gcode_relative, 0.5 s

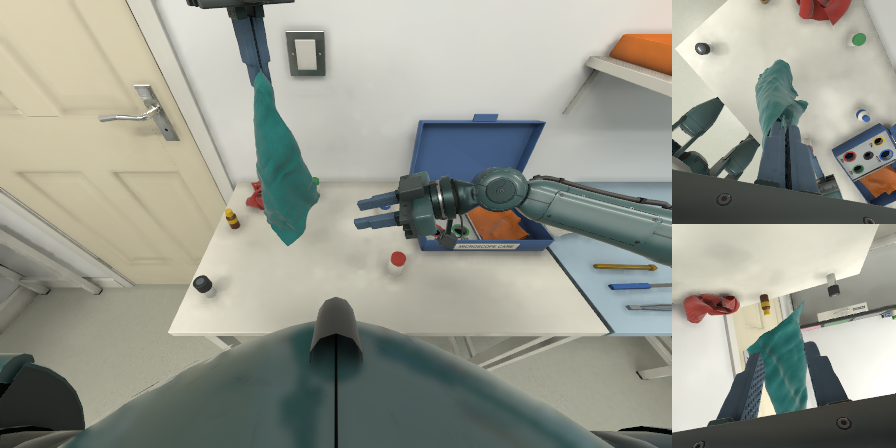R 407 -51 186, 18 88 -44, -98 19 -2, 38. L 472 106 392, 0 0 -100, 66 -75 0, 2. Base. Head 0 48. Camera 108 0 489, 67 0 -74, 0 -100 0

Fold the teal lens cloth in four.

T1 G91 G1 X-1.1 Y10.6 Z-1.0 A1.8 B0.0 C-2.7 S38.0
T2 G91 G1 X0.0 Y0.0 Z0.0 A0.0 B0.0 C14.6 S0.8
